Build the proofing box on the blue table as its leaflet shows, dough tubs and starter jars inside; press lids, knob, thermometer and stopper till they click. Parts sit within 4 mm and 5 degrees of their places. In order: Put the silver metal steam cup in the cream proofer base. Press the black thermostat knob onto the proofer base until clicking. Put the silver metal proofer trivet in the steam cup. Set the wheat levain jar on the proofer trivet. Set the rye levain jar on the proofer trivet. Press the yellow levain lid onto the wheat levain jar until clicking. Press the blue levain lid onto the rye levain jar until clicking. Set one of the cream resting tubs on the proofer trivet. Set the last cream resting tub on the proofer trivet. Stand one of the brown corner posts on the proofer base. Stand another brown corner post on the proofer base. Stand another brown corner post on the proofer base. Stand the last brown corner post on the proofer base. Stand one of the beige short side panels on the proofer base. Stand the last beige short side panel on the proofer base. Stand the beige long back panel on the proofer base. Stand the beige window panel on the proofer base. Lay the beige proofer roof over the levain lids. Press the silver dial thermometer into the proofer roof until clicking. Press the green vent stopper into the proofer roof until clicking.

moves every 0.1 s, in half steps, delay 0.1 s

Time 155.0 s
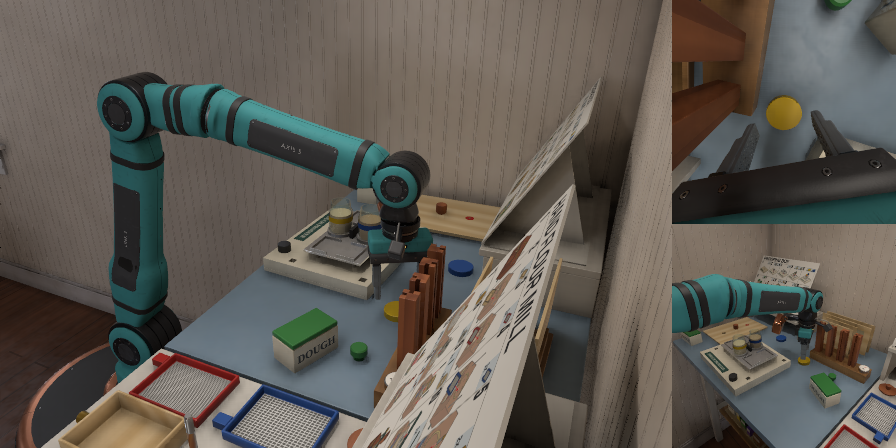C526 R523645467500600500400500493069

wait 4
R498496504
hold
hold
hold
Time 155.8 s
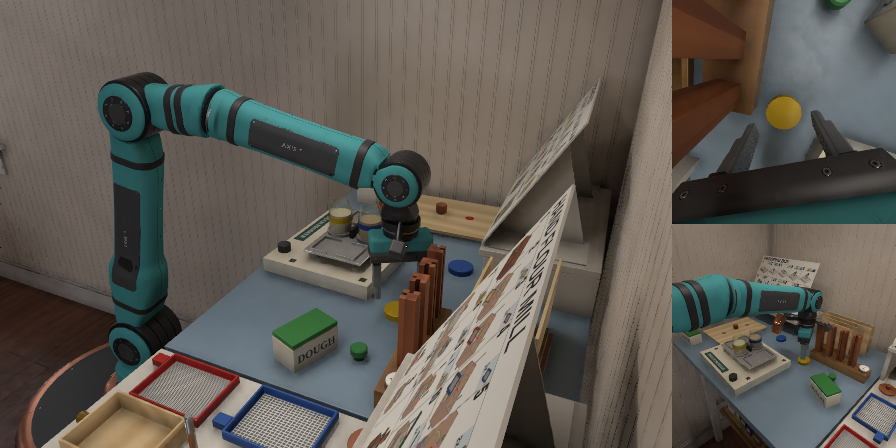C526 R523645468500600500400500493069

R499500501
R499512501
R497524500
R497538500
R497546500
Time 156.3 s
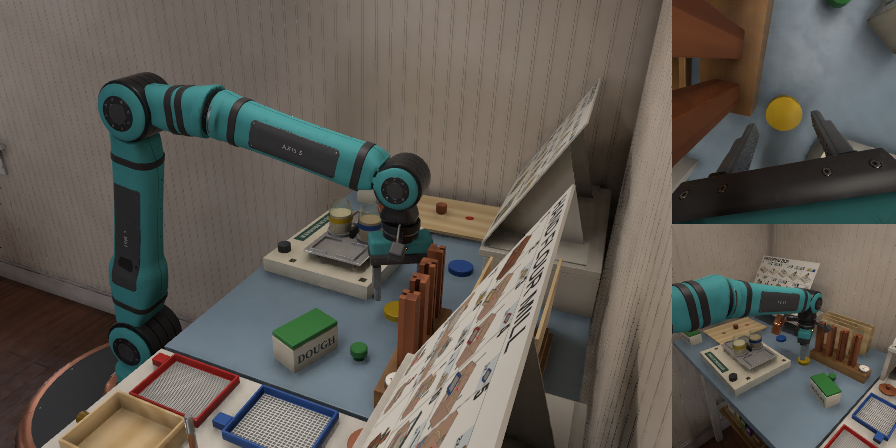C526 R523647468500600500400500493069

R499542501
R499532501
R499518501
hold
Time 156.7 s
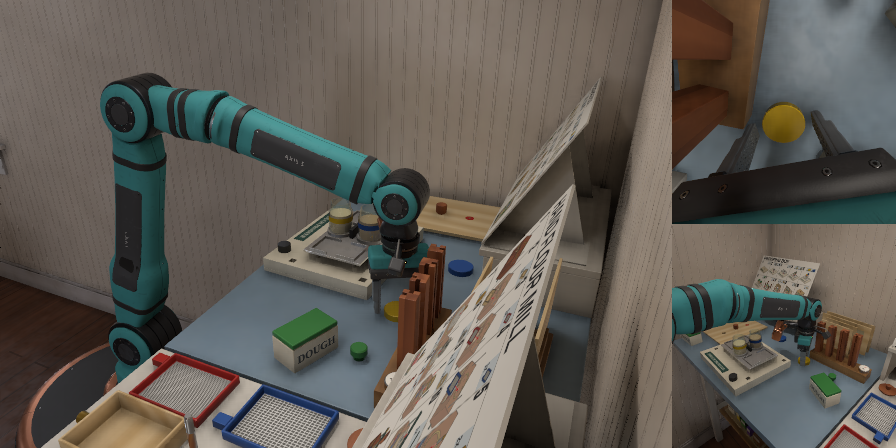C526 R523654468500600500400500493069

hold
R497498503501500499460
R497498503501500499460
R499496501500500500460
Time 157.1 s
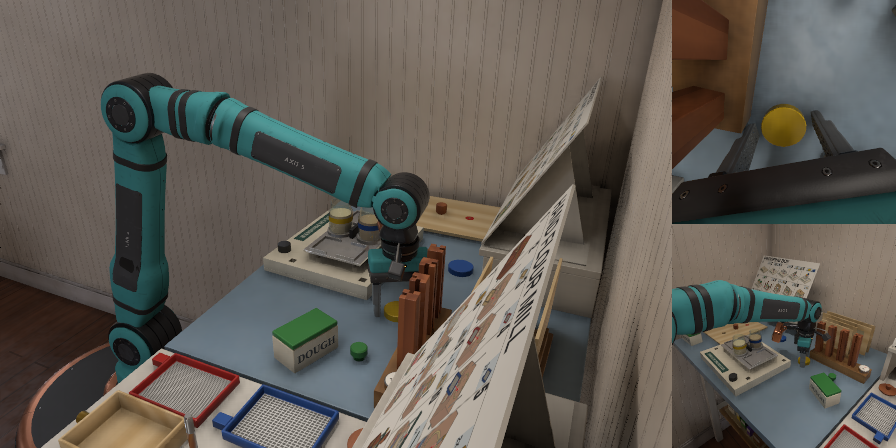C526 R523655468500600500400500493060

R499496501500500500490
R499494501500500500490
R499486501500500500490
R499474501
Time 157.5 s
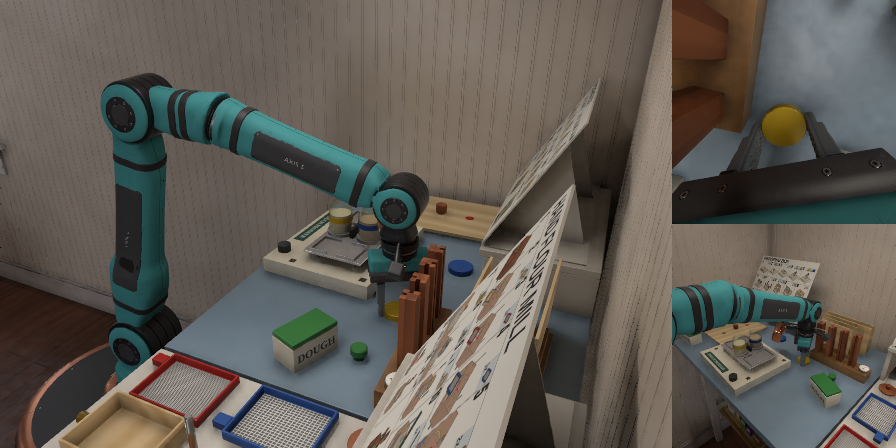C526 R523655468500600500400500493053

R499464501
R499462501
R499472501
hold
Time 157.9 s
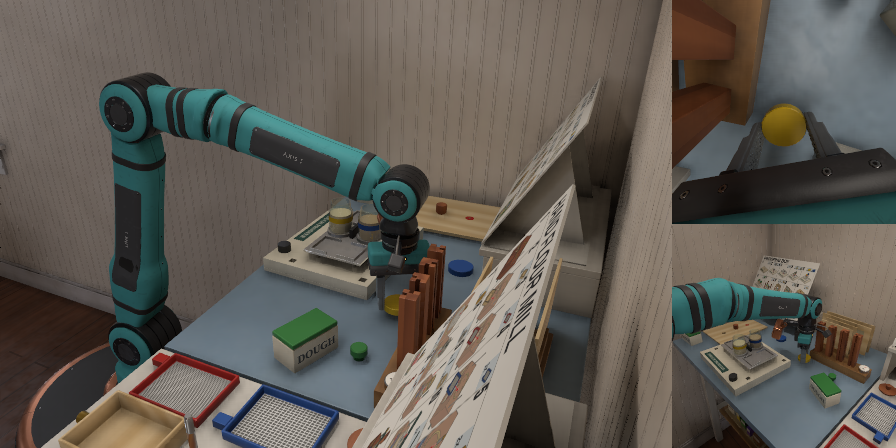C526 R523651468500600500400500493053

R499492501
hold
hold
hold
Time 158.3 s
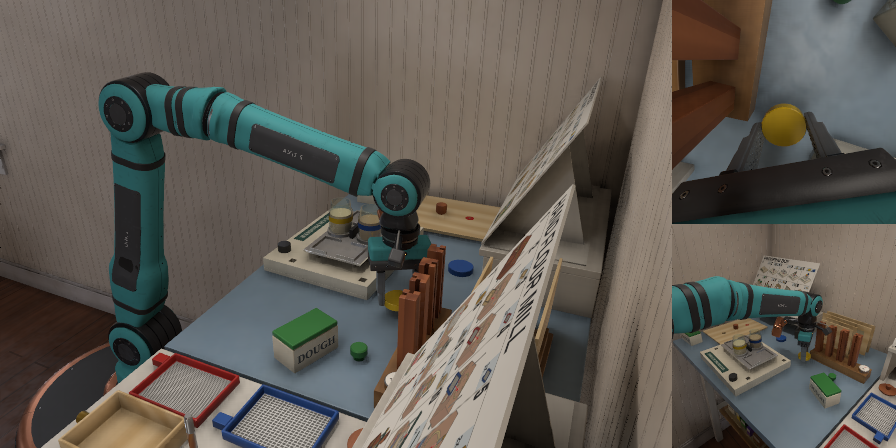C526 R523649468500600500400500493053

R499482501500504500500
R497462503500508500500
R495428510500518500500
R491402519499530499500
